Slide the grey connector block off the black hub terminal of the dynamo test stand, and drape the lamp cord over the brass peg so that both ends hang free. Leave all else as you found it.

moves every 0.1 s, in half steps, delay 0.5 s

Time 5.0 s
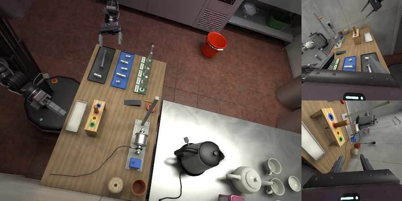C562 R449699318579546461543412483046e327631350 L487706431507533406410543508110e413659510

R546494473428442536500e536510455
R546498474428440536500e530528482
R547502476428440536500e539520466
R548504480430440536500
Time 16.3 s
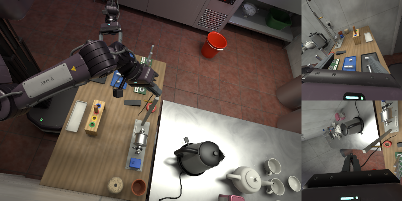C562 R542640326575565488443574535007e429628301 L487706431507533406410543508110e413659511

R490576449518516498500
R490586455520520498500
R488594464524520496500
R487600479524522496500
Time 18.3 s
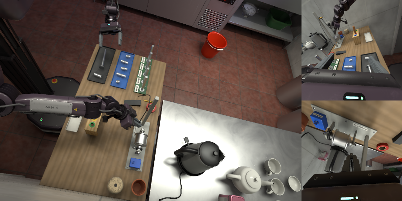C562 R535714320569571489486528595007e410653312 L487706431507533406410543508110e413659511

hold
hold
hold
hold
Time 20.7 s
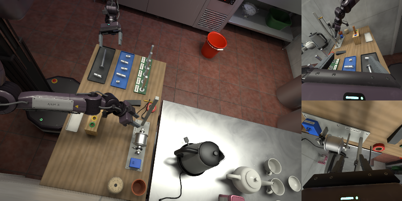C562 R534717324568572489490524597047e409656316 L487706431507533406410543508110e413659511

R461464509502500499540
R460462507500500500540e471486476
R459460505500500500540
R456454502500500500532
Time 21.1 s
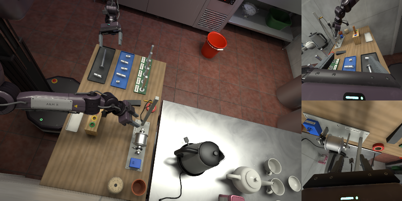C562 R532716324568572489490524597050e409655315 L487706431507533406410543508110e413659511

R451448497
R445442493
R442438489
R449444491
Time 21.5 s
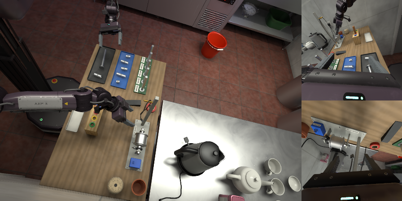C562 R524708326569572489490524597086e401653311 L487706431507533406410543508110e413659511

R460456494
R471468495
R482478495
R491490499
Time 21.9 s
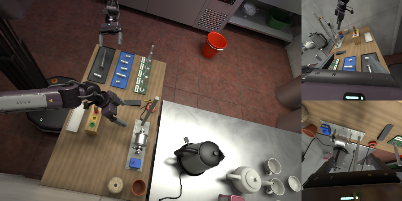C562 R513697325569572489490524597110e392648305 L487706431507533406410543508110e413659511

hold
hold
hold
hold
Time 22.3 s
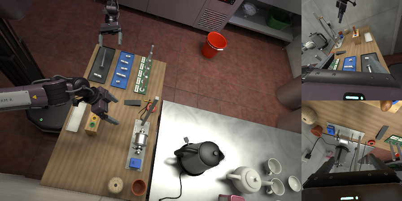C562 R505688323569572489490524597110e385643301 L487706431507533406410543508110e413659511

hold
hold
hold
hold
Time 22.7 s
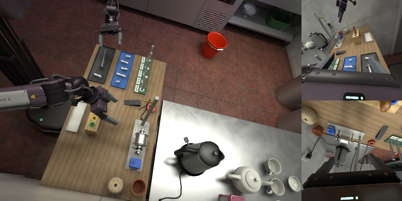C562 R505687323568572489490524597110e384643300 L487706431507533406410543508110e413659511

hold
hold
hold
hold
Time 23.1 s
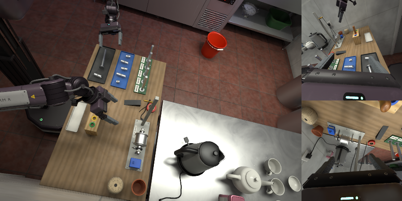C562 R505687323568572489490524597110e384643300 L487706431507533406410543508110e413659511

hold
hold
hold
hold
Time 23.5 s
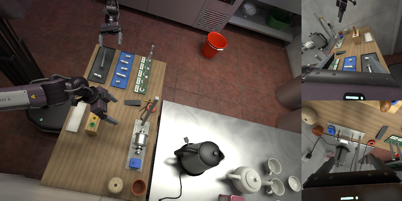C562 R505687323568572489490524597110e384643300 L487706431507533406410543508110e413659511

hold
hold
hold
hold
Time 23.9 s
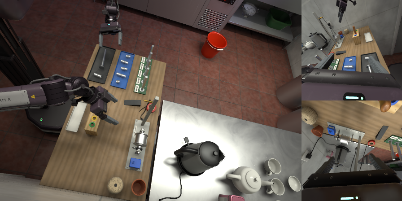C562 R505687323568572489490524597110e384643300 L487706431507533406410543508110e413659511

done
